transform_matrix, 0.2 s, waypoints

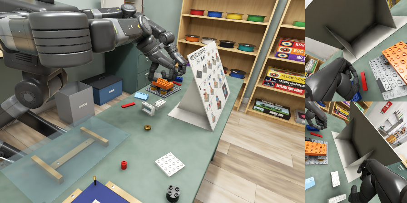R 532 -101 897, 1 -1 -100, 98 20 0, 24, tips 17 19 106, 16 74 108, 6 43 74, -10 40 66, -22 39 59. L 638 227 809, -1 -1 -100, -88 47 0, 0, tips 17 -39 106, 19 -51 108, 7 -44 71, -10 -40 63, -21 -39 57. Base. Camera 492 -760 1173, 1 87 -49, 100 3 8
right matrix: -0.201 0.980 0.006 0.532 0.980 0.201 -0.006 -0.101 -0.007 0.004 -1.000 0.897; gripper: 0.024; thumb: 0.017 0.019 0.106; index: 0.016 0.074 0.108; middle: 0.006 0.043 0.074; ring: -0.010 0.040 0.066; little: -0.022 0.039 0.059
left matrix: -0.473 -0.881 -0.006 0.638 -0.881 0.473 -0.006 0.227 0.008 0.002 -1.000 0.809; gripper: 0.000; thumb: 0.017 -0.039 0.106; index: 0.019 -0.051 0.108; middle: 0.007 -0.044 0.071; ring: -0.010 -0.040 0.063; little: -0.021 -0.039 0.057
base: 0.000 0.000 0.000

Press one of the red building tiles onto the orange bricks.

right matrix: -0.201 0.980 0.006 0.532 0.980 0.201 -0.007 -0.101 -0.008 0.004 -1.000 0.897; thumb: 0.016 0.019 0.107; index: 0.016 0.075 0.108; middle: 0.006 0.043 0.073; ring: -0.010 0.041 0.066; little: -0.021 0.039 0.058
left matrix: -0.472 -0.882 -0.004 0.638 -0.882 0.472 -0.005 0.227 0.007 0.001 -1.000 0.806; thumb: 0.017 -0.041 0.105; index: 0.019 -0.049 0.106; middle: 0.007 -0.044 0.069; ring: -0.010 -0.041 0.061; little: -0.021 -0.040 0.055
